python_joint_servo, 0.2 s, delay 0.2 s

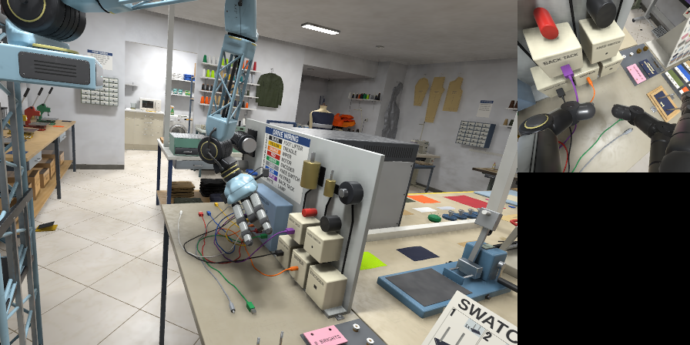R joints 26 68 6 121 21 -51 74, 624 -265 202, 49 -42 -76, -52 -85 14, 25, tips 0 -25 158, 30 125 157, 0 23 160, -30 124 157. Torso joints 948. Base. Camera 230 -982 565, 43 87 -24, 90 -41 11
arm.servo_j([0.446, 1.192, 0.109, 2.104, 0.358, -0.882, 1.294])
arm.gripper.move(0.025)
arm.move_thumb(0.000, -0.025, 0.158)
arm.move_index(0.030, 0.125, 0.157)
arm.move_middle(0.000, 0.023, 0.160)
arm.move_ring(-0.030, 0.124, 0.157)
torso.move(0.948)
base.move(0.000, 0.000, 0.000)

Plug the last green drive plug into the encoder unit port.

arm.servo_j([0.394, 1.253, 0.122, 2.021, 0.701, -0.903, 1.328])
arm.move_thumb(0.000, -0.025, 0.157)
arm.move_index(0.030, 0.124, 0.157)
arm.move_ring(-0.030, 0.126, 0.156)
